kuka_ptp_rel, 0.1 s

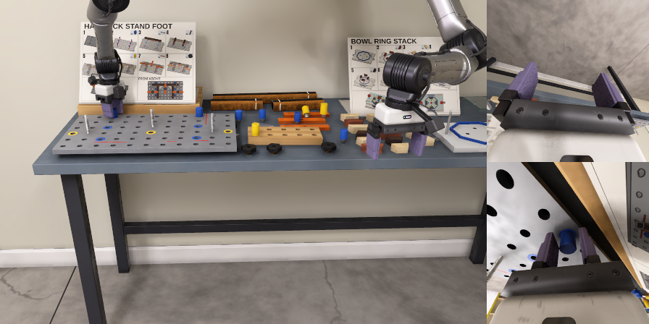R joints -42 62 -86 58 -97 -39 135, -300 -603 55, 0 0 -100, -78 63 0, 37. L joints 35 17 -61 94 38 -97 59, 446 50 179, 0 0 -100, 0 -100 0, 94. Torso joints 612. Base. Camera 1278 -462 593, -88 18 -44, 20 98 0

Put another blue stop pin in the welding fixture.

R: PTP_REL {A1 -0.68, A2 1.03, A3 0.22, A4 1.58, A5 0.72, A6 -0.39, A7 -0.93}
L: PTP_REL {A1 0.00, A2 -0.07, A3 -0.01, A4 -0.06, A5 -0.02, A6 0.03, A7 0.01}
